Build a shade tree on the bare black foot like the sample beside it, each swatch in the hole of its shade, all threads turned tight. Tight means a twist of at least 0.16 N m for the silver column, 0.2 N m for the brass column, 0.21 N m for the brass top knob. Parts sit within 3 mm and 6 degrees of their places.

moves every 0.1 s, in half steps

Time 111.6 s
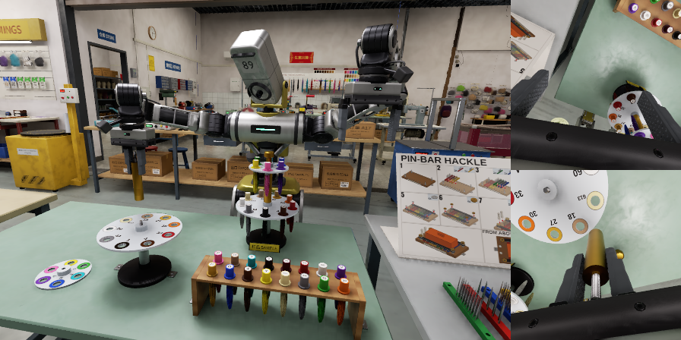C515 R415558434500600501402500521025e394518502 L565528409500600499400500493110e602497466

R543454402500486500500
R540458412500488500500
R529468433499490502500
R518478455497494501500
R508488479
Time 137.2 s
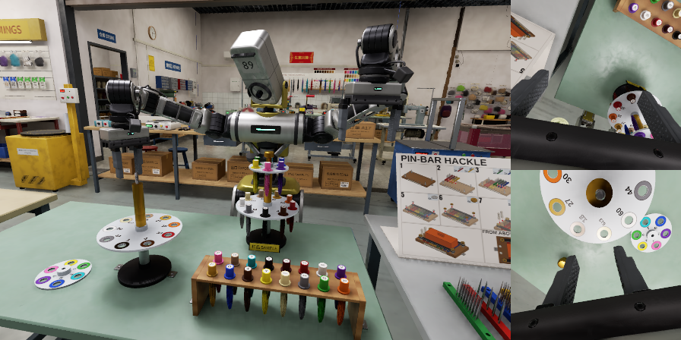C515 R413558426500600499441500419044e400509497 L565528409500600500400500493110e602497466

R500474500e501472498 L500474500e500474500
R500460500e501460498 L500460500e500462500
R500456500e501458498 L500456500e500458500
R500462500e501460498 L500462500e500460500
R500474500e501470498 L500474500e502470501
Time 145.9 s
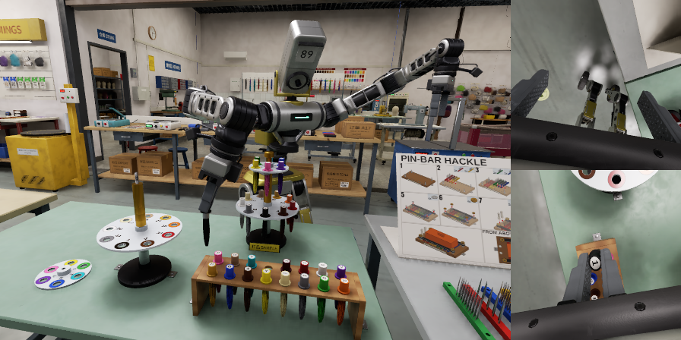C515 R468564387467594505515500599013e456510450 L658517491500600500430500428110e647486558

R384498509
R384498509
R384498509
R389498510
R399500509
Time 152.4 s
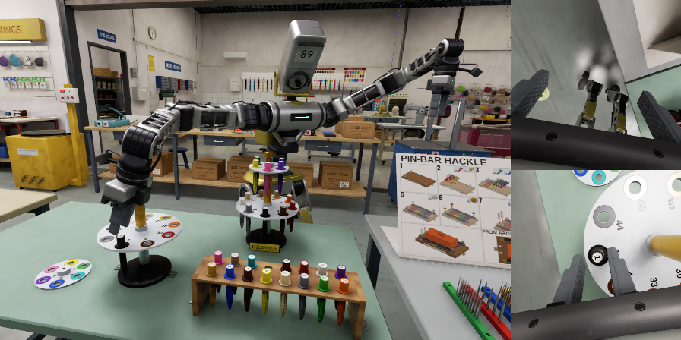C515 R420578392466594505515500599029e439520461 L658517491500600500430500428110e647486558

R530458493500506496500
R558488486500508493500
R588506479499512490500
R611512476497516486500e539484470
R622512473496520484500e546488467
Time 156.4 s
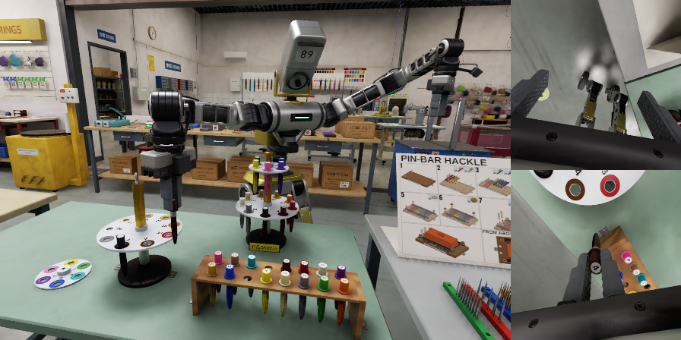C515 R450565389500600500552500585013e441516459 L658517491500600500430500428110e647486558

R396498533
R421500527
R446500519
R473500509
hold
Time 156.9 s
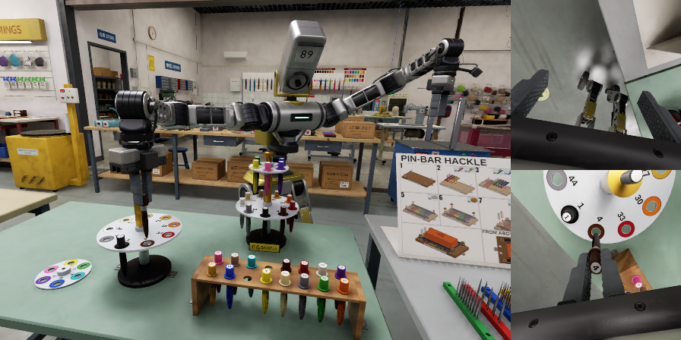C515 R435565395500600500552500585013e434520466 L658517491500600500430500428110e647486558

hold
hold
R500504500
R501518498
R504534498
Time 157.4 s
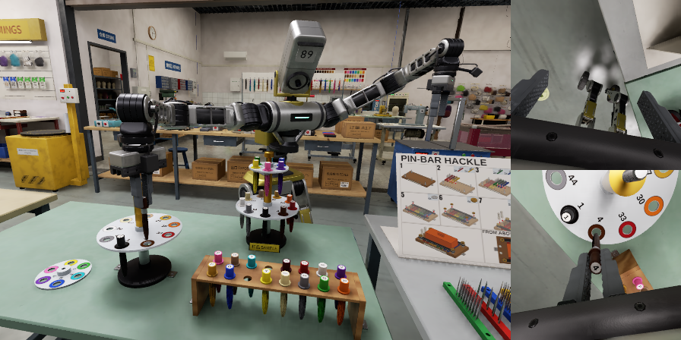C515 R435567394500600500552500585013e434520466 L658517491500600500430500428110e647486558

R503546499
R500556500
R500568500
R499576502
R499566502
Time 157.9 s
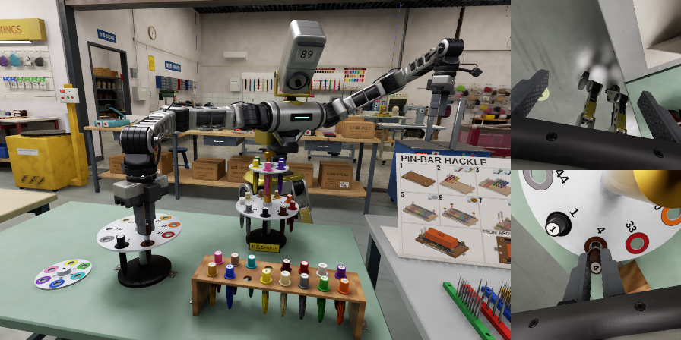C515 R435585395500600500552500585013e434522466 L658517491500600500430500428110e647486558

R500548500
R500524500
R500508500
hold
hold
R500498500500500500516
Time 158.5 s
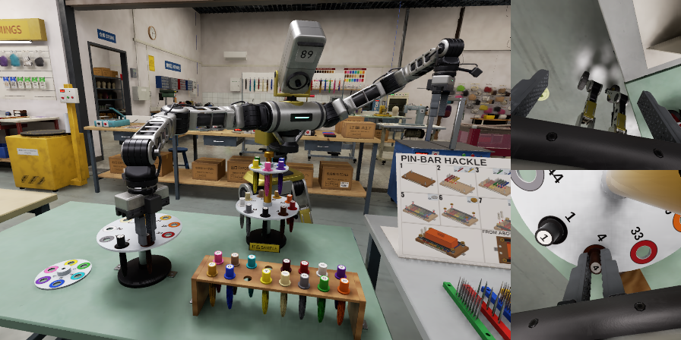C515 R435590395500600500552500585013e435523466 L658517491500600500430500428110e647486558

hold
hold
hold
R500496500
R500472500
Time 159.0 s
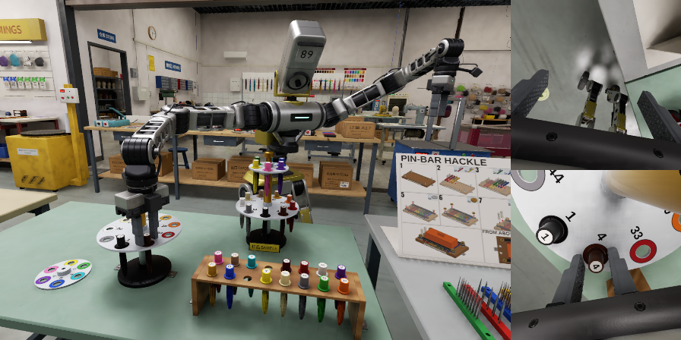C515 R435589395500600500552500585029e435523466 L658517491500600500430500428110e647486558

R505446499
R534434495
R565440490
R595466486e523482477
R615492484e533478469
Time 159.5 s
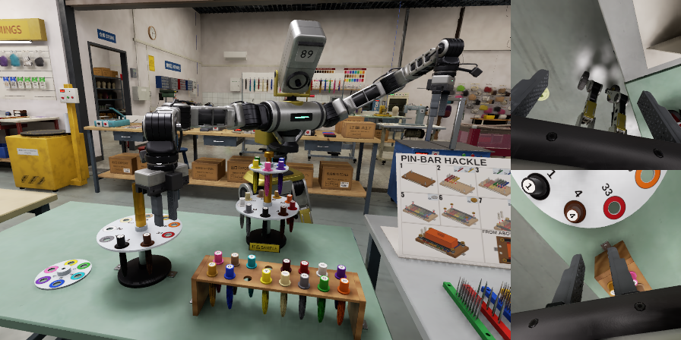C515 R451576392500600500552500585029e436520464 L658516491501600500430500428110e647485558

R625504483e542476462
R625506483e549484457
R624506482e558486455
R624508482e564488457
R624506482e574486456
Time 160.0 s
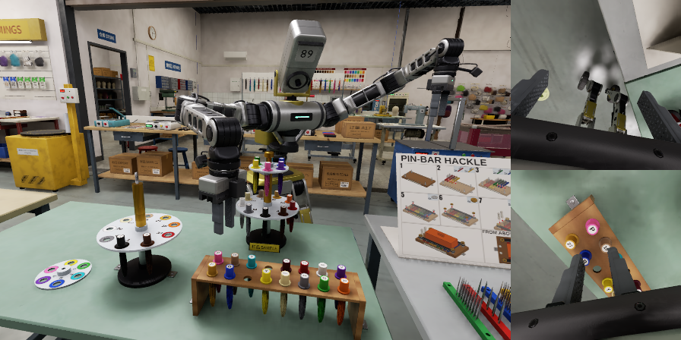C515 R482577387499600500552500585029e451515452 L658516491501600500430500428110e648485558

R625506483
R624506482
R624506482
R619508481
R610514485
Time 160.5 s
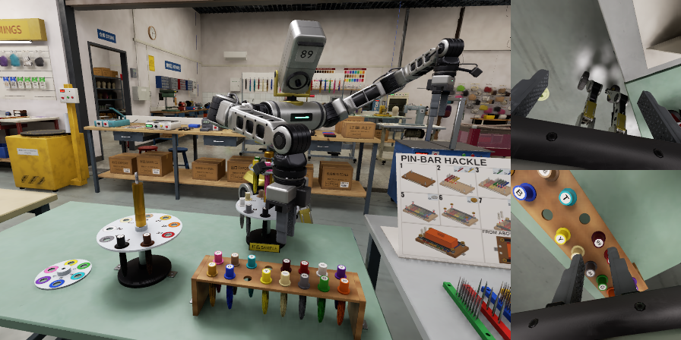C515 R520579382500600500552500585029e477515442 L658517491501600500430500428110e647485558

R576534490
R541554494
R514560497
R504556498
R500550500
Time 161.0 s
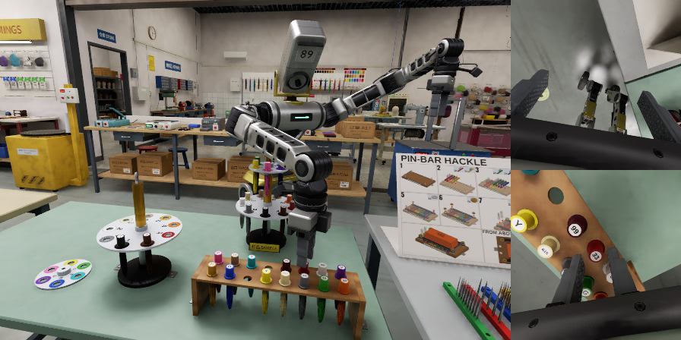C515 R528593381500600500552500585029e490522440 L658517491501600500430500428110e647485558

R498542499
R498524499
R500508500
R500500500
hold
R498500499500500500483
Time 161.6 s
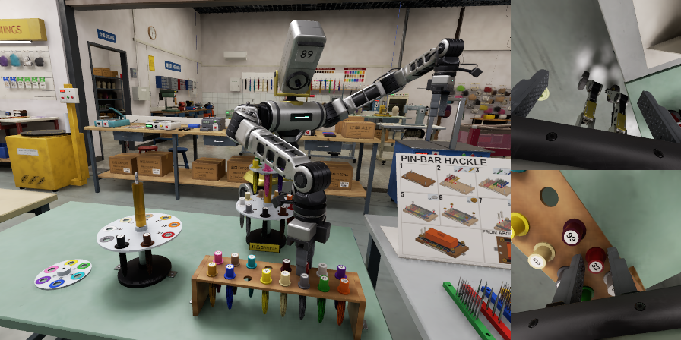C515 R528598381500600500552500585029e491525440 L658517491500600500430500428110e647486558

hold
hold
hold
R500496500
R500472500
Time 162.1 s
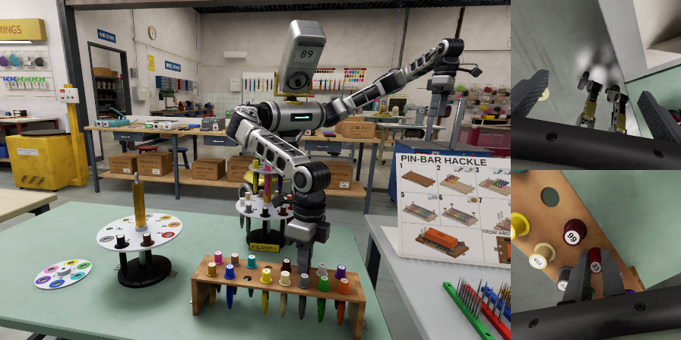C515 R528598381500600500552500585014e491525440 L658517491500600500430500428110e647486558

R500444500
R500414500
R499394502
R485392505
R465404511e459448510
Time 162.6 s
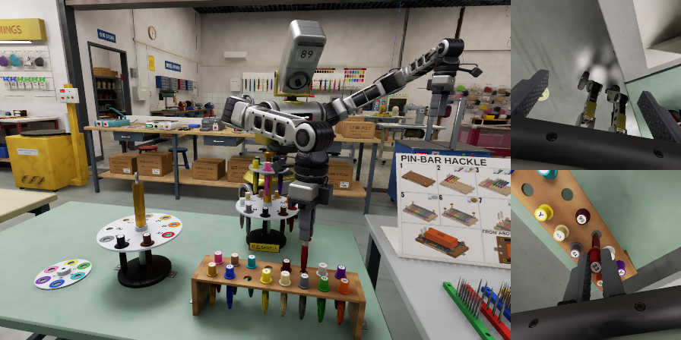C515 R527577381500600500552500585013e486514440 L658517491500600500430500428110e647486558

R431438521e425460515
R401472529
R387492532
R386498534
R386500534
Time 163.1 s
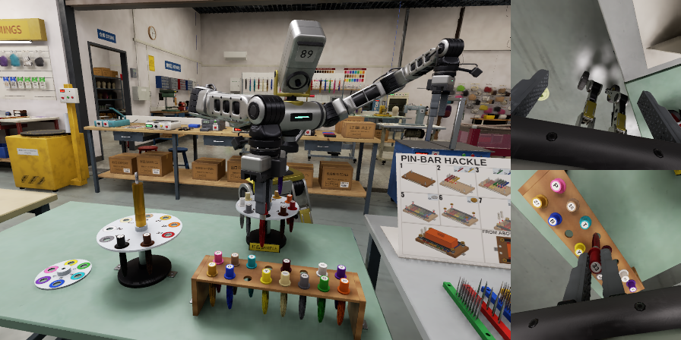C515 R504566388500600500552500585013e460509448 L658517491500600500430500428110e648485558

R386498534
R386498534
R386498534
R385498535
R386498534
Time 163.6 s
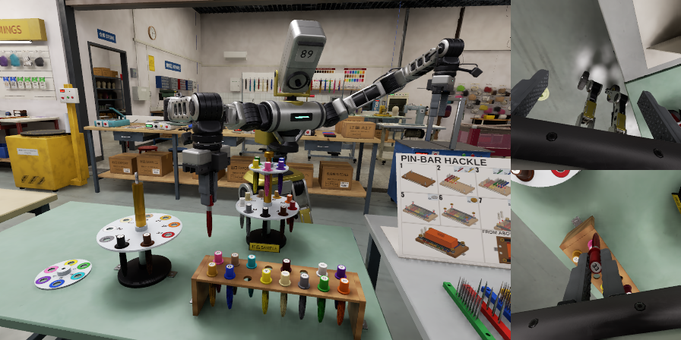C515 R469565398500600500552500585013e437517463 L658517491500600500430500428110e648485558

R390500531
R398500529
R420500524
R446500516
R474500508
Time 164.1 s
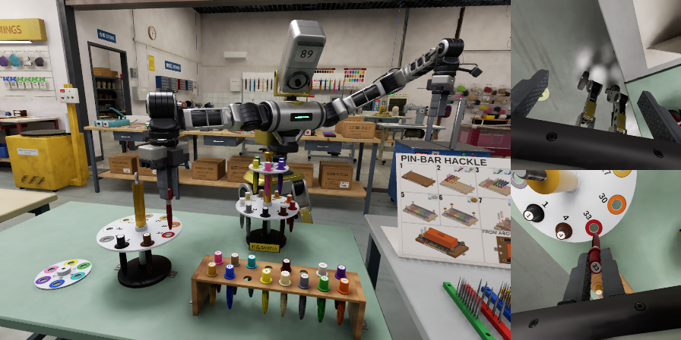C515 R445565405500600500552500585013e428524474 L658517491500600500430500428110e648485558

hold
R500500500
hold
R500502500
R503518499
R504536498
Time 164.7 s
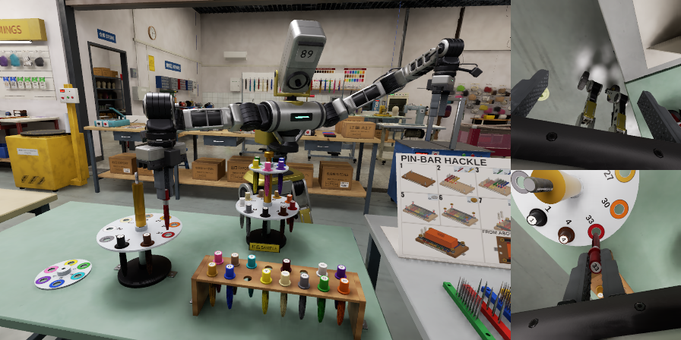C515 R444566406500600500552500585013e428525475 L658517491500600500430500428110e648485558

R502548497
R501554498e499510506
R499568502e499512506
R499576502e498508503
R499566502
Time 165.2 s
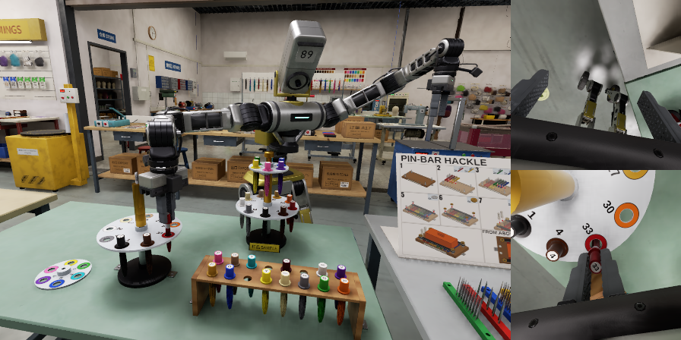C515 R444583406500600500552500585013e428527476 L658516491500600500430500428110e647486558

R499548502
R500524500
hold
hold
R500500500500500500516
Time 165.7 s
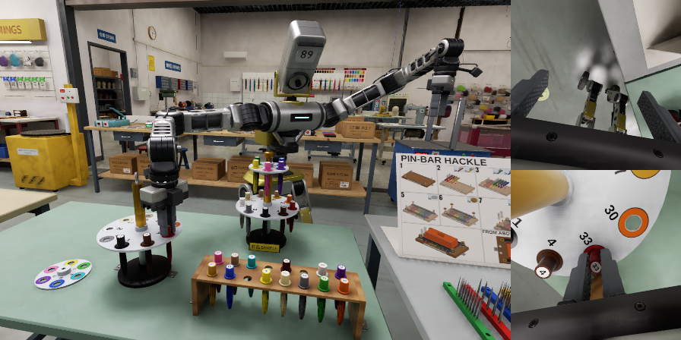C515 R444590406500600500552500585013e428527476 L658517491500600500430500428110e647486558

hold
hold
hold
R501494498
R501470498
R507444497500496500500
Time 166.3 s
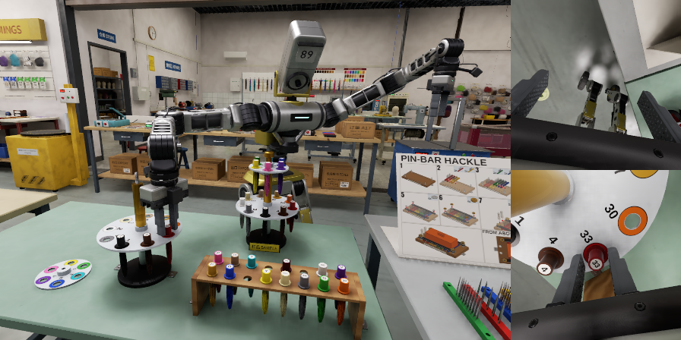C515 R444587406500600500552500585029e428527476 L658517491500600500430500428110e647486558

R533434488500480500500
R564440476500462500500
R594466466500446500500
R612492458500434500500e556458436
R620506453500430500500e568452431
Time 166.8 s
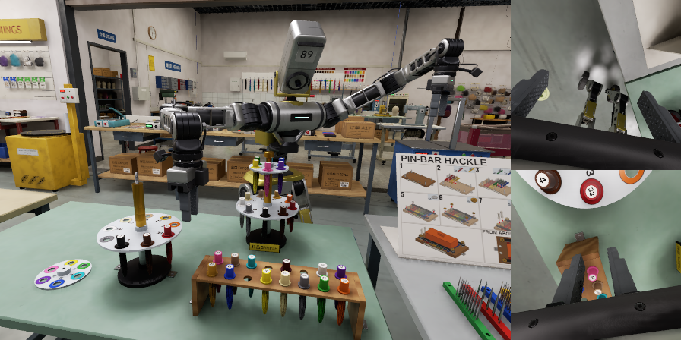C515 R464576398500600500514500599029e436519465 L658517491501600500430500428110e647486558

R618504452499430502500e580458430
R617504454498430511500
R616504456494430517500
R617502454488432523500
R615502453483432525500
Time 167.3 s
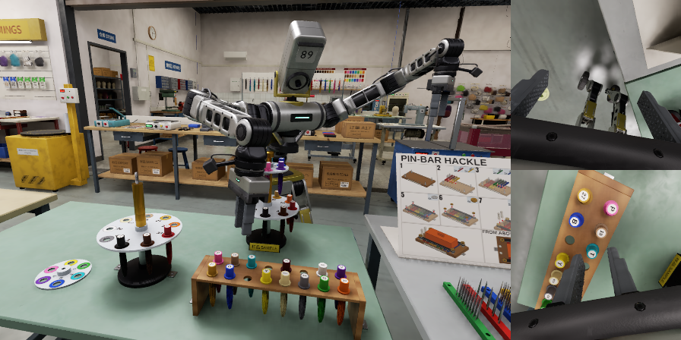C515 R496577385488599493450500587029e461511447 L658517491501600500430500428110e647486558

R616502451478430524500
R618502452475430522500
R620502453472430518500
R618502452470430515500
R611502455469434509500
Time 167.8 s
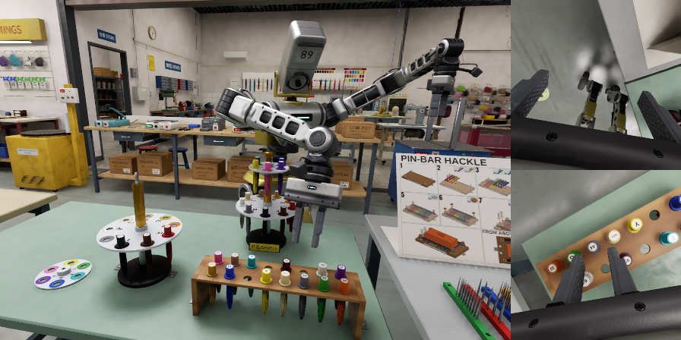C515 R529578372484590460407500536029e485511441 L658517491501600500430500428110e647486558

R601508461471440506500e548510494
R570530470479458504500e537516497
R539552482488476500500
R515560490494490499500
R502556497
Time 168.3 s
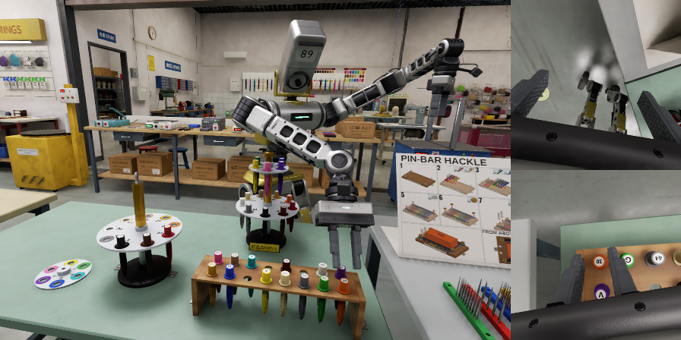C515 R546587365498582443400499502029e495517440 L658517491500600500430500428110e648485558

R498550499
R498544499
R497528501
hold
R500500500
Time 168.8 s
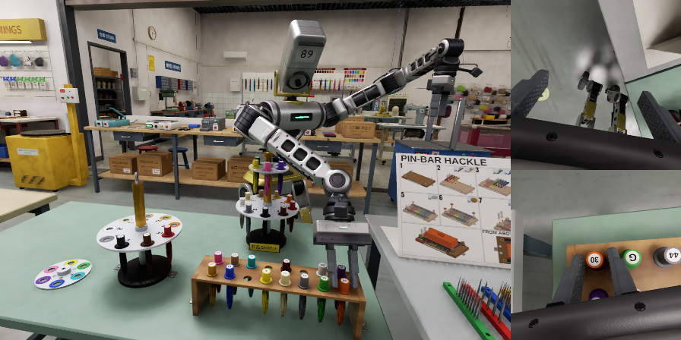C515 R545597365498582443400500503029e497522440 L658517491500600500430500428110e648485558

hold
R500500500500500500483
hold
hold
hold
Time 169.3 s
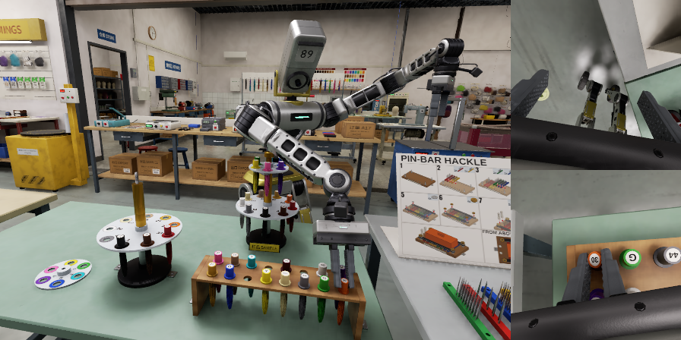C515 R545597365498582443400500503014e497522440 L658517491500600500430500428110e648485558

R500494500
R500472500
R500442500
R500410500
R499392502
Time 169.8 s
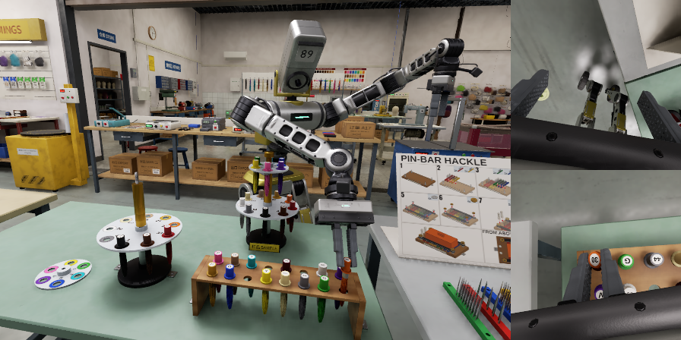C515 R545581365498582442400500503013e494516440 L658517491500600500430500428110e648485558

R485392510
R463406522
R432440538
R407476553
R395496560e373508532
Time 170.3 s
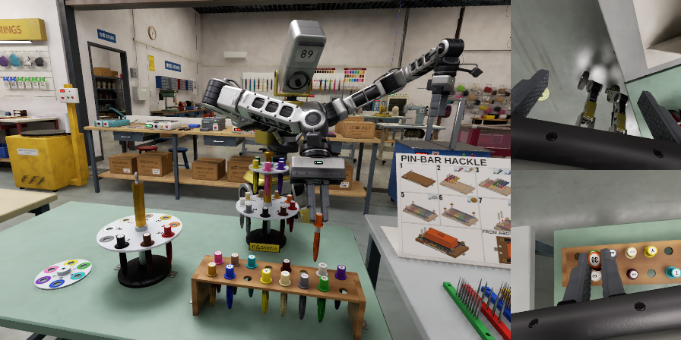C515 R532564373499582442400500503013e474504444 L658517491500600500430500428110e648485558

R392500563e375524541
R392500563e382524552
R393502564e388540561
R393504564e395558569
R391502560
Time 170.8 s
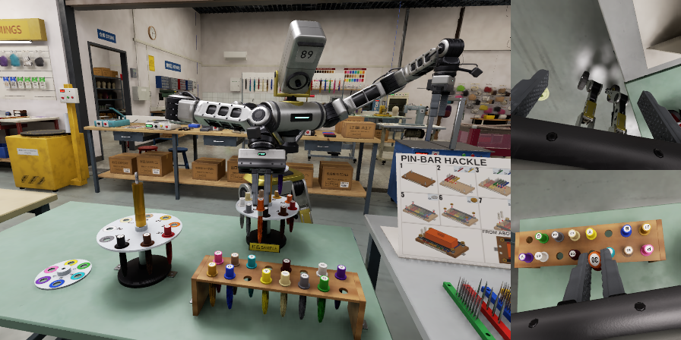C515 R500564393499582442400500502013e441515460 L658517491500600500430500428110e647486558

R390500562
R392500563
R392502563
R392502563
R390502562e470574615
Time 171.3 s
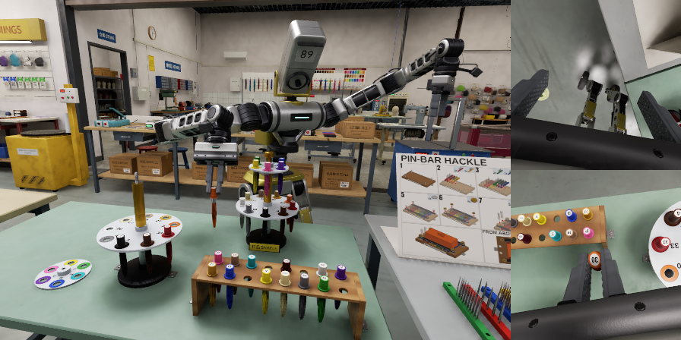C515 R470563410499582442400500502013e422535488 L658517491500600500430500428110e647486558

R390502562e484568614
R395500560e496556607
R403500556e502544600
R423502542e506526571
R447502529e504512547
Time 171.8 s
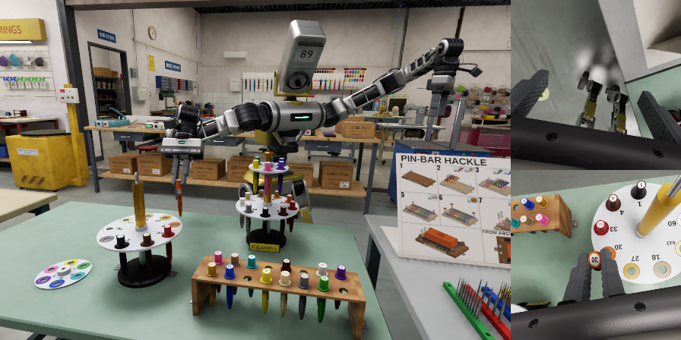C515 R447563424499582442400500502013e421549515 L658516491500600500430500428110e647485558

R475500515e503506523
R491500504
hold
hold
R500500500
hold
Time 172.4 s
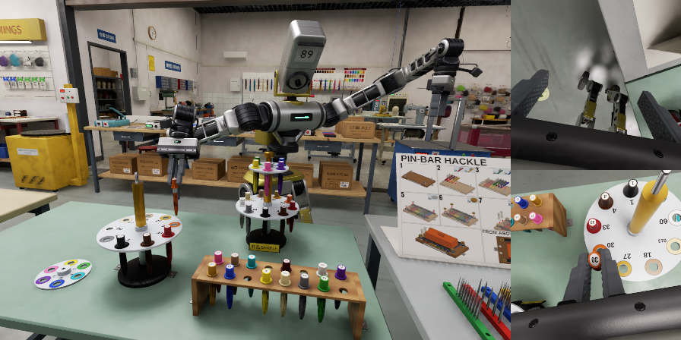C515 R444563426498582443400500503013e422550518 L658517491500600500430500428110e647485558

R500502493
R500508477
R501518468
R502524471
R500534481e501504494
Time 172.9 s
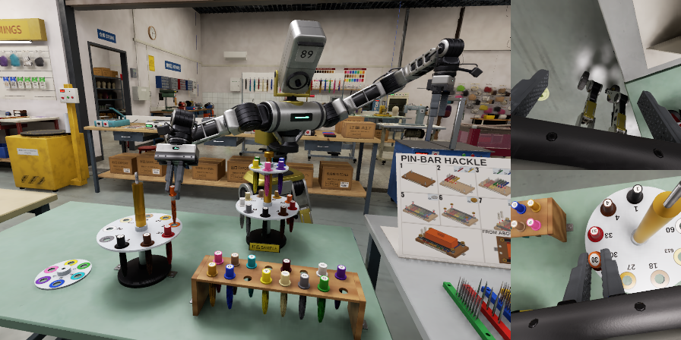C515 R444568420498582443400500503013e421548515 L658517491500600500430500428110e647486558

R500546493e502506508
R501560498e496488518
R500574500e489460519
R500572500e487456513
R500558500e492472505
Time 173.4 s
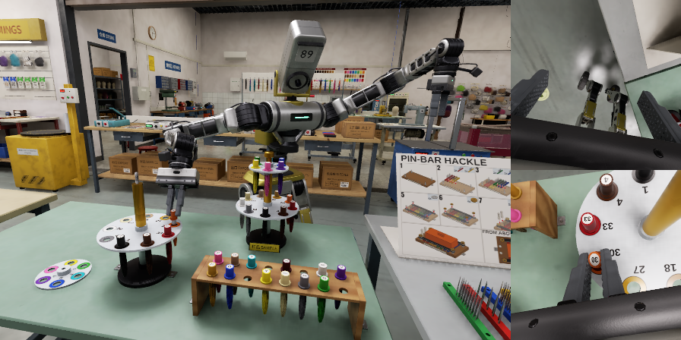C515 R444586419498582443400500503013e419543518 L658516491500600500430500428110e647485558

R500536500
R500514500
hold
hold
R500500500500500500516
hold
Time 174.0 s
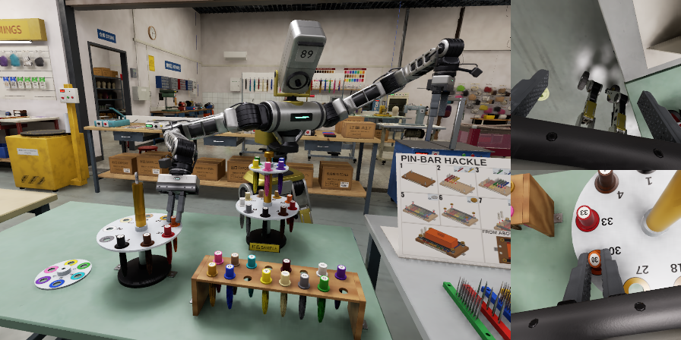C515 R444589419498582443400500503015e419541518 L658517491500600500430500428110e647485558

hold
hold
R500484500
R500458500
R510440487505510499500e496488467
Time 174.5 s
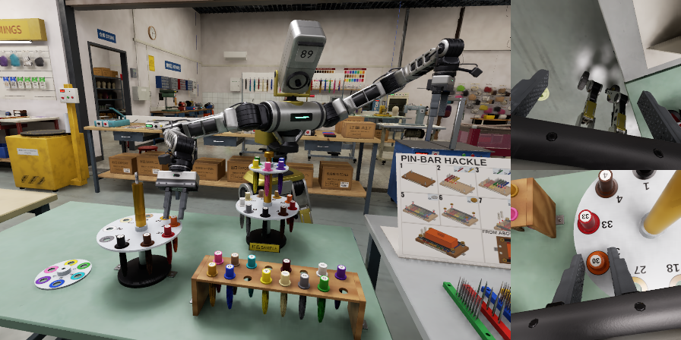C515 R444584419498582443400500503029e419540518 L658517491500600500430500428110e647485558

R524438468513528498500e499484417
R538456448521544496500
R548484436527556493500
R557502429530564490500
R561508427527570486500
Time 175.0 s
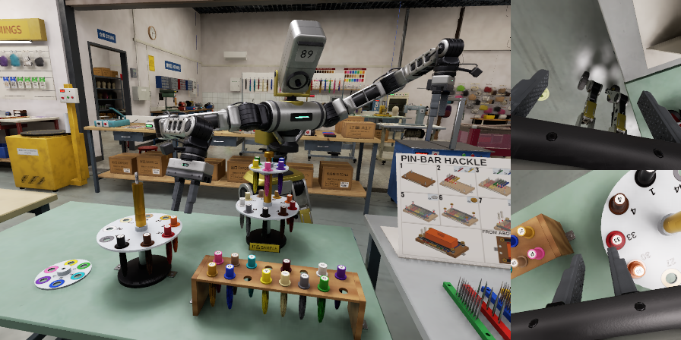C515 R454576405483592465410500545029e424529484 L658517491501600500430500428110e648485558

R562510425525570482500
R563510424523570477500
R562510425520568475500
R560512429516564474500
R554518434510558476500
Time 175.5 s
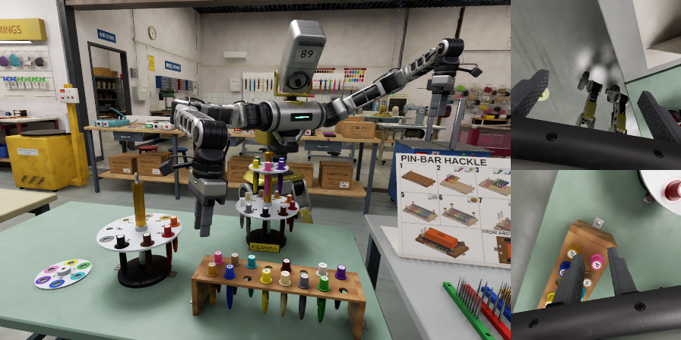C515 R471579385491600496457499590029e449517453 L658517491501600500430500428110e648485558

R535540454506540483500
R518558474502522489500
R506560487499510495500
R500554496
R500550500
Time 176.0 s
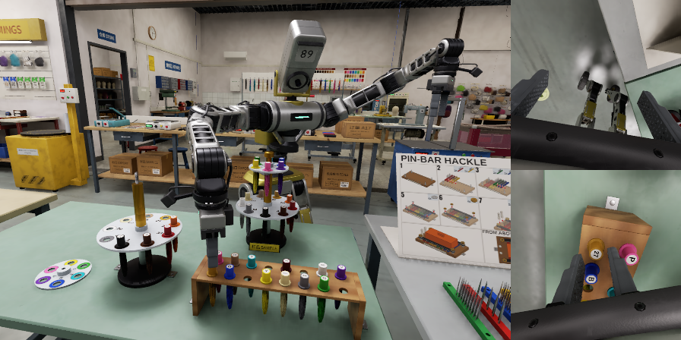C515 R477592378500600501477500597029e461523446 L658517491500600500430500428110e648485558

R497542501
R498522499
R500506500
hold
hold
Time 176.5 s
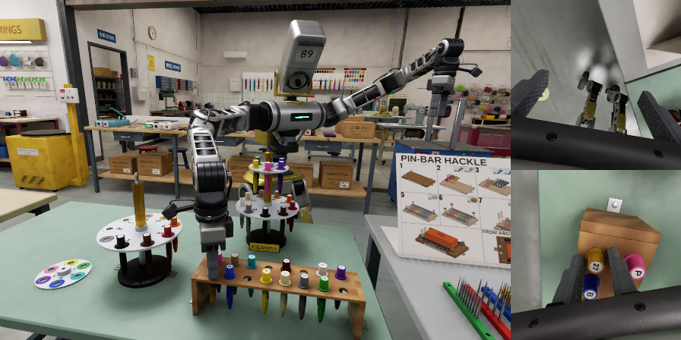C515 R477598378500600500477500597029e461525446 L658517491500600500430500428110e648485558

R500500500500500500483
hold
hold
hold
R500494500
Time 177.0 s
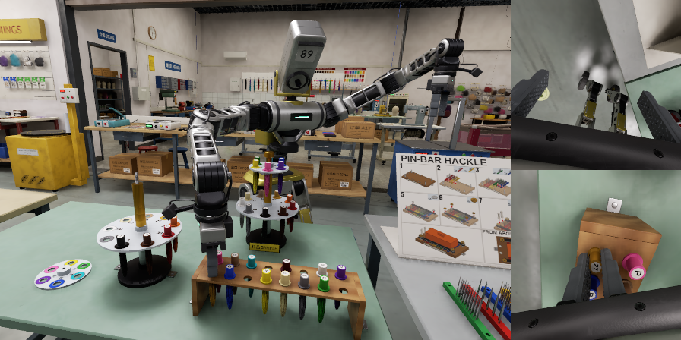C515 R477598378500600500477500597014e461525446 L658517491500600500430500428110e648485558

R500472500e497480501 Le500502500
R500444500
R498416499
R496398502
R491392511
